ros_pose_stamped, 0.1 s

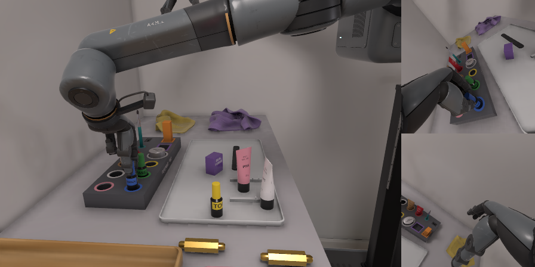R 602 -69 1176, 0 0 -100, 100 0 0, 96, tips 17 -13 122, 29 106 123, 6 107 125, -18 107 121. L 660 330 867, -5 -1 -100, -25 97 0, 7, tips 16 -33 123, 25 -59 125, 6 -55 124, -14 -42 56. Camera 428 842 1108, 14 -94 -31, -99 -13 -4
right_pose: {position: {x: 0.6021, y: -0.0690, z: 1.1761}, orientation: {x: 0.707, y: 0.707, z: 0.000, w: 0.000}}
right_gripper: {position: 0.0960}
right_thumb: {thumb_x: 0.0168, thumb_y: -0.0127, thumb_z: 0.1219}
right_index: {index_x: 0.0291, index_y: 0.1059, index_z: 0.1235}
right_middle: {middle_x: 0.0056, middle_y: 0.1070, middle_z: 0.1246}
right_ring: {ring_x: -0.0180, ring_y: 0.1068, ring_z: 0.1211}
left_pose: {position: {x: 0.6603, y: 0.3298, z: 0.8674}, orientation: {x: 0.126, y: -0.992, z: 0.003, w: 0.025}}
left_gripper: {position: 0.0073}
left_thumb: {thumb_x: 0.0162, thumb_y: -0.0332, thumb_z: 0.1234}
left_index: {index_x: 0.0246, index_y: -0.0593, index_z: 0.1251}
left_middle: {middle_x: 0.0056, middle_y: -0.0547, middle_z: 0.1240}
left_ring: {ring_x: -0.0135, ring_y: -0.0425, ring_z: 0.0563}

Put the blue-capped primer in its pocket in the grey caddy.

right_pose: {position: {x: 0.6027, y: -0.0693, z: 1.1758}, orientation: {x: 0.707, y: 0.707, z: 0.000, w: 0.000}}
left_pose: {position: {x: 0.6610, y: 0.3295, z: 0.8649}, orientation: {x: 0.126, y: -0.992, z: 0.002, w: 0.024}}
left_gripper: {position: 0.0000}
left_thumb: {thumb_x: 0.0177, thumb_y: -0.0416, thumb_z: 0.1210}
left_index: {index_x: 0.0236, index_y: -0.0514, index_z: 0.1221}
left_middle: {middle_x: 0.0056, middle_y: -0.0525, middle_z: 0.1229}
left_ring: {ring_x: -0.0133, ring_y: -0.0420, ring_z: 0.0563}
